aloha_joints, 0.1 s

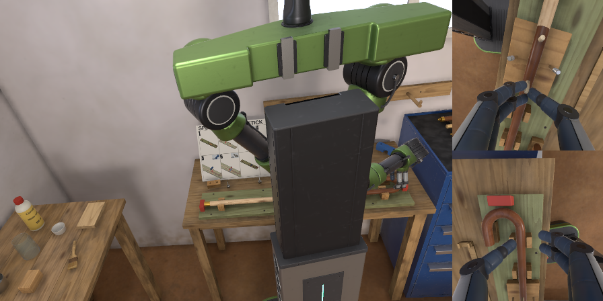R joints 66 -15 104 37 -71 112, 267 -485 116, 0 0 -100, -100 9 0, 35, tips 0 -27 145, 12 26 146, -12 26 146. L joints -69 27 49 -37 -67 -99, 326 -268 94, -6 2 -100, 100 0 -6, 0, tips 0 8 145, 12 -9 147, -12 -6 145. Torso joints 816. Base. Camera -699 213 1171, 80 -1 -60, -12 -98 -15
[-1.205, 0.468, 0.862, -0.652, -1.173, -1.731, 0.00, 0.000, 0.008, 0.145, 0.012, -0.009, 0.147, -0.012, -0.006, 0.145, 1.152, -0.260, 1.807, 0.641, -1.233, 1.961, 0.28, 0.000, -0.027, 0.145, 0.012, 0.026, 0.146, -0.012, 0.026, 0.146, 0.816, 0.000, 0.000, 0.000]

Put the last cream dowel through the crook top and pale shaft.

[-1.204, 0.472, 0.843, -0.656, -1.161, -1.722, 0.00, 0.000, 0.004, 0.144, 0.012, -0.004, 0.145, -0.012, -0.006, 0.146, 1.152, -0.260, 1.807, 0.641, -1.233, 1.961, 0.28, 0.000, -0.026, 0.145, 0.012, 0.026, 0.146, -0.012, 0.026, 0.146, 0.816, 0.000, 0.000, 0.000]
